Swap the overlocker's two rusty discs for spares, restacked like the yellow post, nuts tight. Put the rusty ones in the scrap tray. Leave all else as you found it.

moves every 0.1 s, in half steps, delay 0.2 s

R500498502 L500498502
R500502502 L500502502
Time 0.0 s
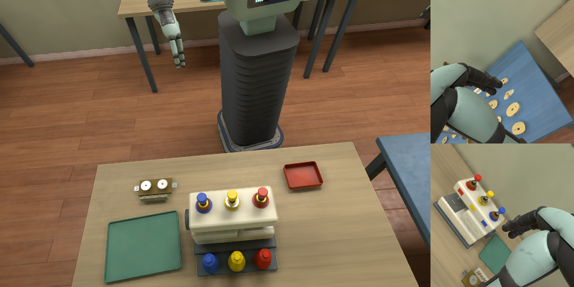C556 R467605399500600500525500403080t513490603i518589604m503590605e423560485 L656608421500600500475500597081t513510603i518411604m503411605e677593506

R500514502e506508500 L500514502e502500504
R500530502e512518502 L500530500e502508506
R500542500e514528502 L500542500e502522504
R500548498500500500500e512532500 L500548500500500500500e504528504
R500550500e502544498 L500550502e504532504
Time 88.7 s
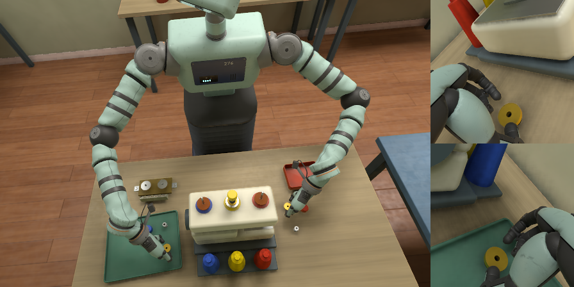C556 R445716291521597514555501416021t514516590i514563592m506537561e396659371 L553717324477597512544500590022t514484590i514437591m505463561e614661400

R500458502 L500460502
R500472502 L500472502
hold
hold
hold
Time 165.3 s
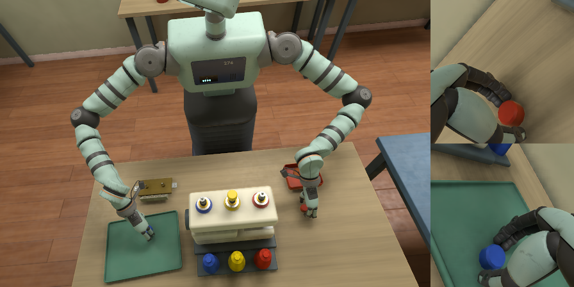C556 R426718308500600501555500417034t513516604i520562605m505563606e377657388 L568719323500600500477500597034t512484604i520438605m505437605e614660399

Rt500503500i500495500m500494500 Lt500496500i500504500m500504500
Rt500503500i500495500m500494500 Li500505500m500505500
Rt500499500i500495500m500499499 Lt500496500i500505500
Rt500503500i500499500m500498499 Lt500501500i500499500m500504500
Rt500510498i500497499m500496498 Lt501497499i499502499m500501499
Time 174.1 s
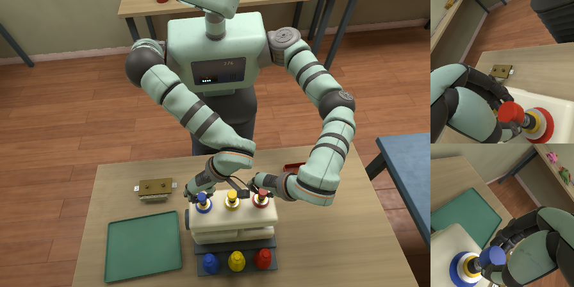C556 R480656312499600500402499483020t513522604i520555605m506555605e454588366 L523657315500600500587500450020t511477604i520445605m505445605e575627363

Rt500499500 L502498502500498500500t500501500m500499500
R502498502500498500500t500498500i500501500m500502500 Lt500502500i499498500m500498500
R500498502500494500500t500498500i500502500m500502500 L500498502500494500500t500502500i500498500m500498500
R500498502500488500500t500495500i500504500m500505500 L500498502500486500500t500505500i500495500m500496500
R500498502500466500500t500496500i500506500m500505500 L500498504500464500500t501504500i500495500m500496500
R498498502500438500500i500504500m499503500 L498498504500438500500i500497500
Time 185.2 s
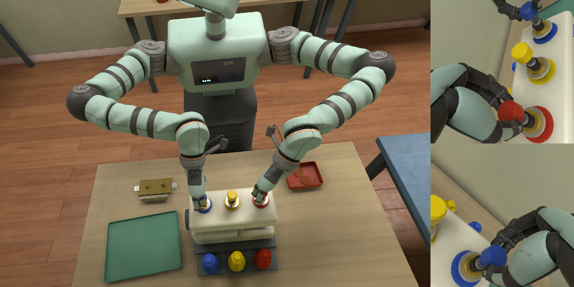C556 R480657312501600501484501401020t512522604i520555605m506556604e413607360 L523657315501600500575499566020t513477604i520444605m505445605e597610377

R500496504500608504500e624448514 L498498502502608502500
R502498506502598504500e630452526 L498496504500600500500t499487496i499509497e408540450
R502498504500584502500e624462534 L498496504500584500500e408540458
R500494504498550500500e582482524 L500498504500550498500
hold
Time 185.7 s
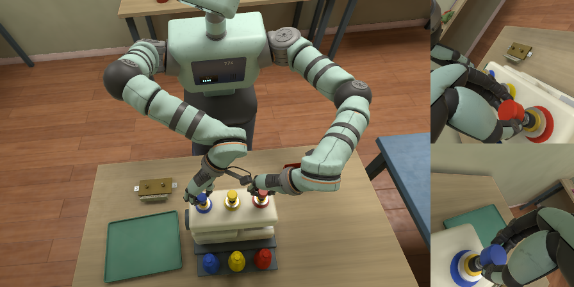C556 R480657312500600501405500468020t513523604i520556605m506556604e450589365 L523657314499600500593501464020t513476604i520443605m504445606e578626364

R500496502 L500496504500502498500
hold
hold
Rt502510497i500494498m499496499 Lt501491498i499506499m500507498e492508498
Rt500503499i500498499m500499499 Lt500497499i500502499m500502499
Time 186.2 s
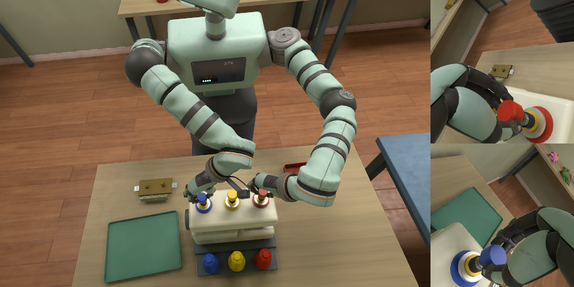C556 R481657312500600500402500482020t513523604i520556606m506556605e454588366 L523657314499600500587501450020t512476604i520443605m504444606e575626363

Rt500499500i500501500m500501500 Lt500501500i500499500m500499500
R500496504500498500500t500499500i499501500 L500496504500496498500t500501500i500499500m500499500e492510498
R500496504500492500500t500498500i499502500m500502500 L500496504500492500500t500502500i500498500m500498500
R500496502500484500500t500498500i500502500m500502500 L500498504500484500500t500502500i500498500m500498500
R498496502500460500500t500496500i500505500m500505500 L500498504500458500500t500505500i500496500m500495500
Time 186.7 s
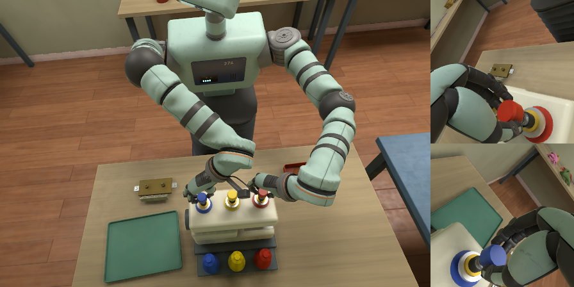C556 R481657312500600500402500480024t513521604i520558606m505558605e453588367 L523657314500600500588500452023t512478604i520442605m504442606e576629363

R498496502500432500500t500496500i500504500m500504500 L498496504500432500500
R498496504500410500500m500502500 L498496504500410500500i500499500m501497499
R498498504500398498500 L498496502500396500500t501502500
R498498502500392498500 L498496502500392500500
R498496500500392498500i500499500 L496498504498392500500
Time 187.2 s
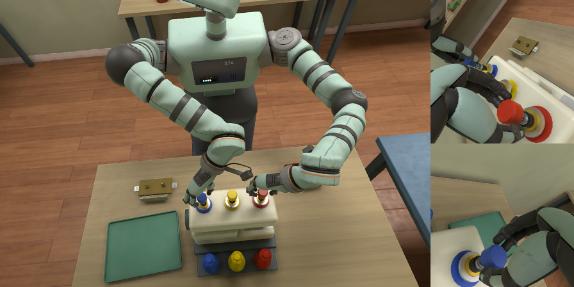C556 R481657312499600500423500436032t512517604i520563606m505562605e440585366 L523657315501600500600499499032t512482604i520438605m505438606e588631368

R496498500500392498500 L496498504498392500500
R496498500500392498500 L498496502500392502500
R496498500500392500500 L498496502500390502500
R496500500502390500500 L498496502500390502500
R496500500502392498500 L498496502500390500500
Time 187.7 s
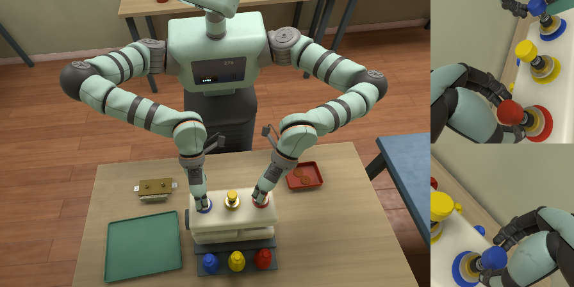C556 R481657312500600500516500401032t512517604i520562606m505562605e410597365 L523657315501600501552499585033t513483604i520438605m505437605e597620375

R498498500502392498500 L500496500500390498500
R500498500502392498500 L498496502500390498500e400432476
R502498500502390498500 L500496502500390498500i500499500
R500498500502390498500 L502494502500390498500
R502498502500392498500e582550460 L500496504500392498500e378454502
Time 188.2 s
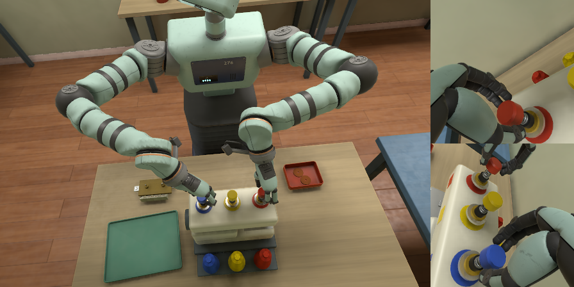C556 R480657312499600500596501473032t512517604i520562606m505562605e403617362 L522657315499600501443499582033t513483604i520438605m505437605e573600368

R504498504500404500500e594550464 L500498506500404498500e372454512
R502498504500422500500e594540472 L500494504500420498500e376462522
R502500504498454502500 L500490502498454500500e420482516
R502500504498484502500 L498492502498486500500
L502496504
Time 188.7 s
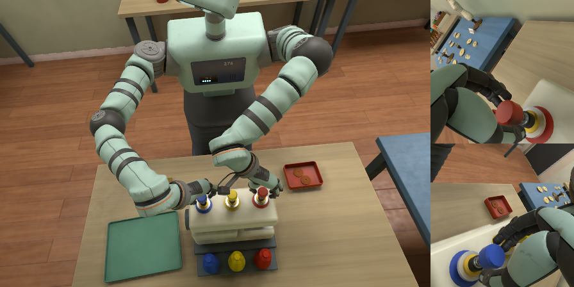C556 R480656312501600501585499553032t512517604i520562606m505562605e420627355 L523658315500600501401500513033t513483604i520438605m505437605e546589371

hold
hold
hold
R500498504500500502500
hold
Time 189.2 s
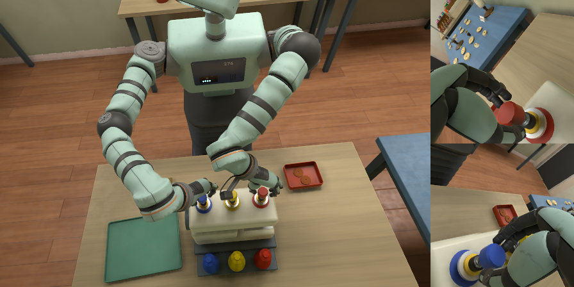C556 R481657312501600500581499559032t512517604i520562606m505562605e423627354 L522657315500600500400500506033t513483604i520438605m505437605e543588372

hold
Rt500502500i500497500m500498500 Lt500498500i500503500m500502500
R500498504500502500500t500505500i500494500m500496500 Lt500496500i500505500m500504500
Lt500496500m500504500
Rt500504500i500494499m500496500 L500498504500502500500t500496500i500505500m500504500
R502496504500502500500t500504500i500499499m500496500 Lt500497500i500505500m500504500
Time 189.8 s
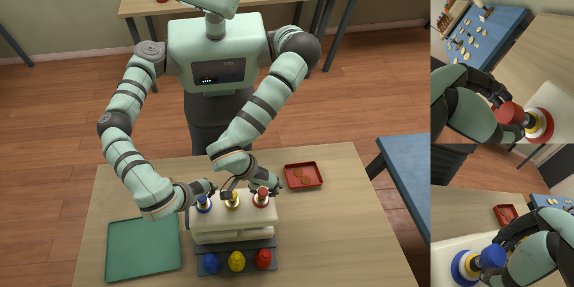C556 R480657312500600500581500559027t512519604i520558606m505559605e423627354 L522657315500600500400500507028t513481604i520441605m505440605e543588372

Rm500496500 Lt500497500i499500500m500504500
Rt500499500m500496500 L500496502500502502500t500501500i500499500m500505500
R500498504500506500500t500502500i500498500m500499500 L500496502500508502500t500496499i499503499m500501499
R500498504500536500500t501508498i500495499m500497498 L502498502500536500500t500492498i499507498m500503498
R500498504500570500500t501512497m500497498 L502498502500568500500t501488497i499508498m500505497
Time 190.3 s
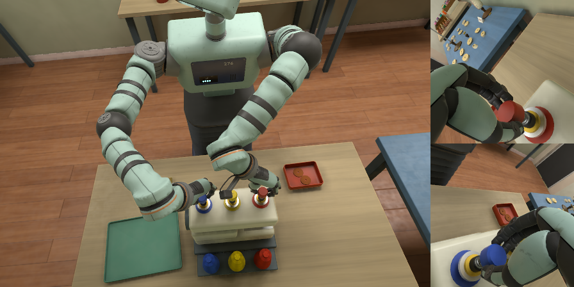C556 R481657312500600500583500556023t512521605i520557605m505556605e422628354 L522657315500600500401500510024t513479604i520442605m505443606e544588372

R498496504498592500500t501510498 L500498502500592500500t501490498i500505499m500504499
R500496504498606500500t502510498 L502496504500604500500t501489497i500506499m500505499
R502496504500610500500t503510498i499495499m500495499 L502496504500608502500t501488497
R502496504500610498500t503512497i499494499m500494498 L502498502500608502500t501487497i499507499m500507498
R502496504498608498500t503513496i499493498m499493498 L502498502500608502500i498509498
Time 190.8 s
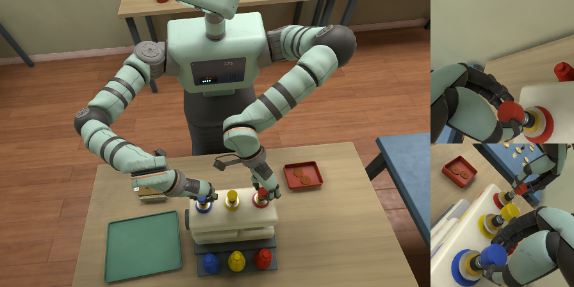C556 R480657312499600500599501484020t511523604i520556605m506556605e405628359 L522657315500600501435500576021t513477604i520444605m505443605e562586373

R502496504498608500500 L502498502500610500500
R502496504500610500500 L502498502500610500500
R502496504498610498500m500494498 L502498502500608502500
R502496504498610500500 L502498502500608502500
R502496502498610502500 L502498502500610500500
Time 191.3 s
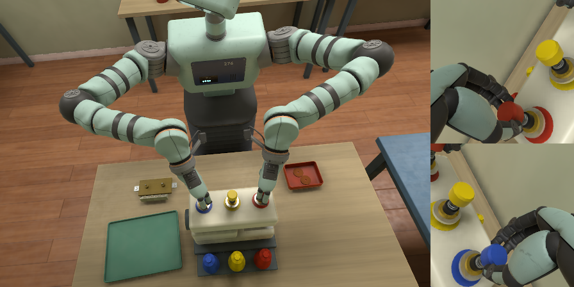C556 R480657312500600501526501403019t512523604i520556605m505555605e404612362 L522657315501600500542499591020t513477604i520445606m506444605e594603377

R502496502498610502500 L502498500500610500500
R502496502500610502500 L502498500502610502500
R502496502500610502500 L500498502502610502500
R500496502500608502500 L500498502502608500500
R500498504500600504500e624460522 L500498502502600500500e408540452
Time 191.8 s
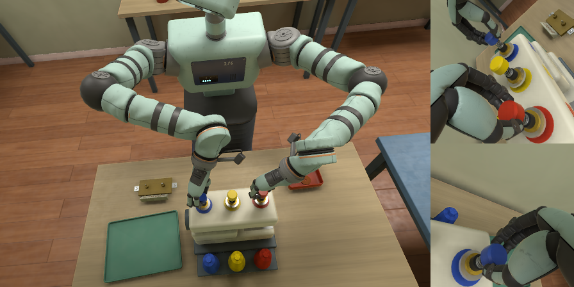C556 R480657312501600501437501422019t512523604i520556605m505555605e424599360 L523657315500600500598500519020t514477604i520444606m506444605e594617373

R500498504500586504500e628460536 L500498502500584500500e408540460
R502494502498550502500e582480528 L500498504500550498500t498488496m499508497
R500494502496516500500 L500498504500518498500
R500494502498502500500
hold
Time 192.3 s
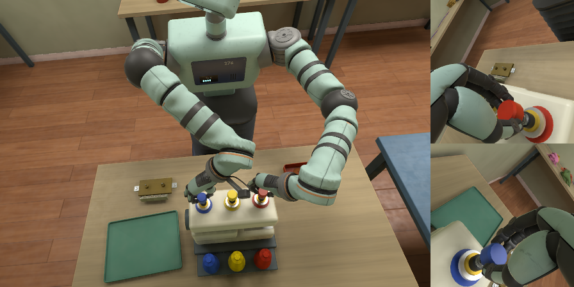C556 R481657313500600500402500482019t513523604i520556605m505555605e454588366 L523657314499600499587501451020t513476604i520443606m505443605e576627363

R500496502
hold
hold
hold
R500494502
hold
hold
L500498504500500500500
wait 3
Rt502511497m500495498 Lt499490497i499508498m500507498
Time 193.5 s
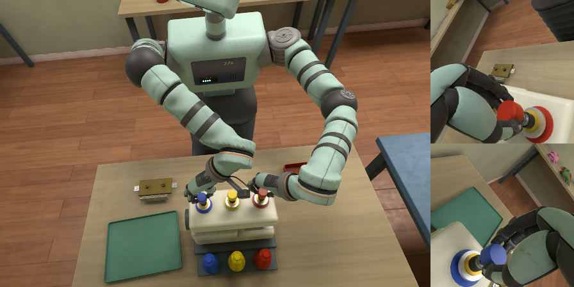C556 R481657312500600500402500482020t513523604i520556605m505555605e454588366 L523657315498600499587501451020t513476604i520443606m505443605e576627364

Rt501505499i499497499m500498499 L498498502502500496500t500496499i500503499m500503499
R498494502500498500500t500499500i500501500m500501500 Lt500501500i500499500m500499500e482508494
Rt500499500i500501500m500501500 L498498502500498498500t500501500i500499500
R500496502500494500500t500499500i500502500m500502500 L500498502500492498500t500502500i500498500m500498500
R500496502500484500500t500498500i500502500m500502500 L500498504500484498500t500502500i500498500m500498500
R498496502500458500500t500497500i500504500m500503500 L498498504502460500500t500505500i499496500m500496500
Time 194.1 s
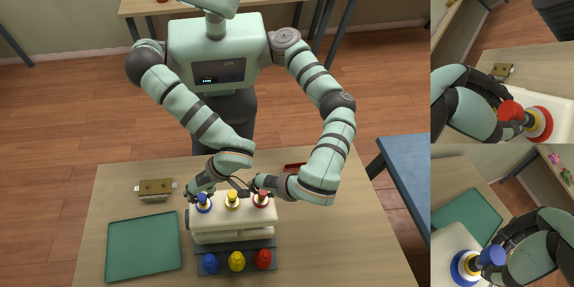C556 R481657312500600500402500481023t513521604i520558605m505557605e453588366 L523657314500600500588500452024t514477604i520441606m505441606e576628363

R498498502500432500500t500497500i500503500m500503500 L498498504500432500500t499505500m500496499
R498498502500412500500i500501500 L498498504500410500500i500498499m500498499
R498496502500398498500t500498500m500502500 L498496504500398500500
R498496502500392498500 L498496504500392500500m500501500
R496496502500390498500t500498500i500501500 L496496504500390502500
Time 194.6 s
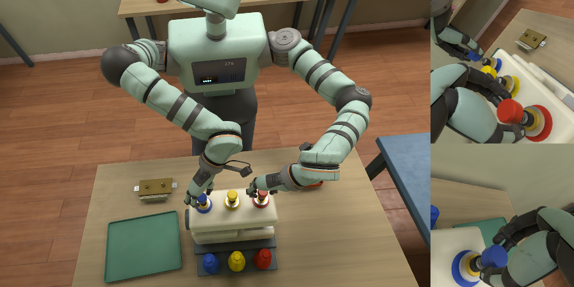C556 R481657312500600500437500422030t513518604i520561605m505561605e434586366 L523657314501600500598499519033t513483604i520438605m505437605e592628371

R496498502500392498500 L496496502498392502500
R496498500500392498500m500501500 L498498502500392500500
R496498500500390500500 L498496502500390500500e474456490
R496500500500390500500 L498496502498390500500
R496500500502392498500 L498496500498390500500
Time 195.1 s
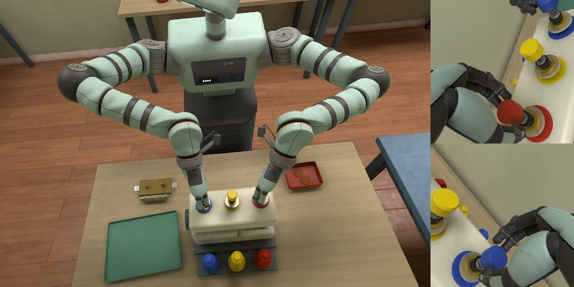C556 R481657312499600500526500403032t513517604i520562605m505562605e410597365 L523658315501600501542499591033t513483604i520438605m505438605e597618375

R498498500502392498500 L498496500500390500500
R500498500502392498500e498542490 L500496502500390498500e398432478
R500500500502392498500e534566466 L500496502500390498500
R502496500502390500500 L502494502500388498500
R500498502502392500500 L500494504500392498500e376454500
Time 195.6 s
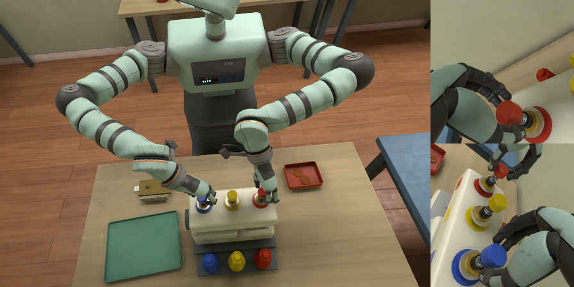C556 R480657312499600500596501473033t513517604i520562605m505562605e401611364 L522658315499600500443499582033t513483604i520438605m505438605e578602369

R504500504500402500500e592548462 L500496506502404498500e376460506
R504496504500420500500e592546470 L500494504500420500500e380468516
R502500504500454500500 L500492502498454500500
Le470500502
hold
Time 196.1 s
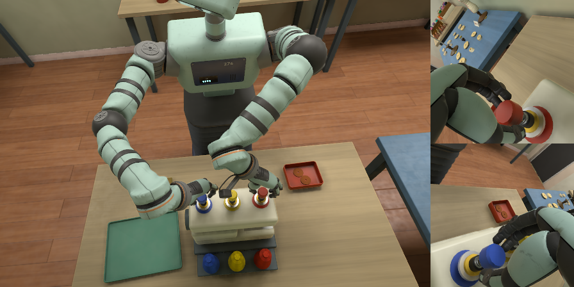C556 R480657312501600500581499558033t513517604i520562605m505562605e422627354 L522657315500600500400500507033t513483604i520438605m505438605e544589371

R502498504500500502500
hold
L500498502500500500500
hold
R500496504
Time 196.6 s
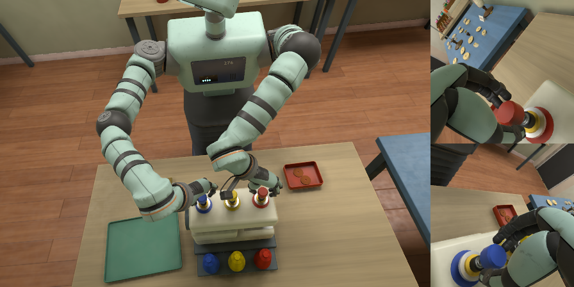C556 R480657312501600500581499559033t513517604i520562605m505562605e423626354 L522657315500600500400500506033t513483604i520438605m505438605e543588372

hold
R500496506 L502496504
L502496504
R502498504
hold
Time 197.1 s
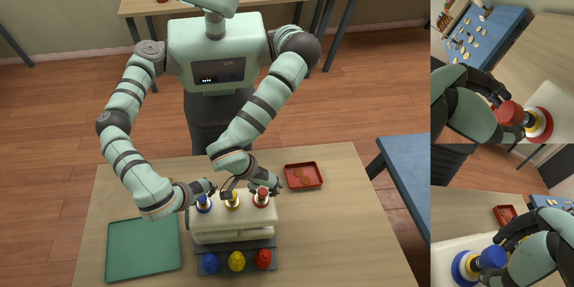C556 R480657312500600500581500559033t513517604i520562605m505562605e422626354 L522657315500600500400500506033t513483604i520438605m505438605e543588372

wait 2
Rt500504500i500496500m500495500e508508498 Lt500496500i500504500m500504500
hold
Rt500504500i500496500m500495500e508512498 L502496502500502500500t500496500i500504500m500504500
R502496504500502502500t500504500i500496500m500495500 Lt500497500i500504500m500504500
Ri500496500m500495500 Lt500497500i500504500m500504500
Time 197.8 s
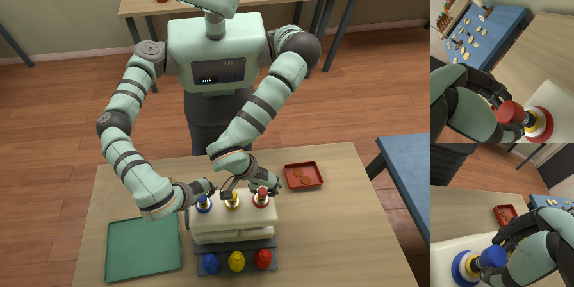C556 R480657312500600500581500559026t513520604i520559605m505558605e422627354 L522657315500600500400500507026t513480604i520441605m505441605e543588372

R500496504498502500500t500498500i500496500m501500500 Lt500497500i500504500m501504500
Rt500498500i500496500 L502498504500502500500t500499500i499500500m501500500
R500496502500508500500t500501500i500501500m500498499 L500498504500508500500t500493498i499502499m500502499
R500496502500536500500t501507499i499498500m500495499 L500498502500536500500t501487497i499505499m499505498
R500498504500568500500t501512498i499496499m499493498 L502498502500570500500t501486496i499507498m499506497
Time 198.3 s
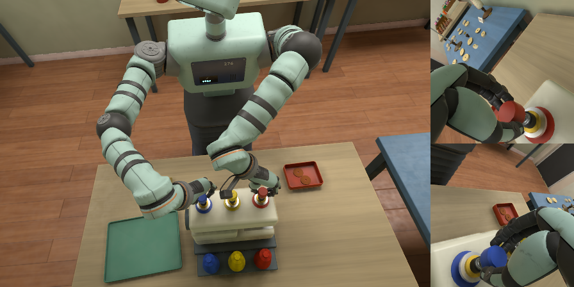C556 R480657312500600500582500557024t513519604i521555605m506557605e422628354 L522657315500600500400500509023t513479604i520443605m506444605e543588372

R500498504500592500500t501515496i499493498m499491497 L502498502500592500500t501486496m500507497
R500496502500606500500i499493498 L502498502500604502500i499507498m500507498
R500496502498610498500i499493498m500490497 L502498502500608502500
R500498502498610498500e454474524 L502498502500608500500
R500498502500610498500t501513496 L500498502500608500500
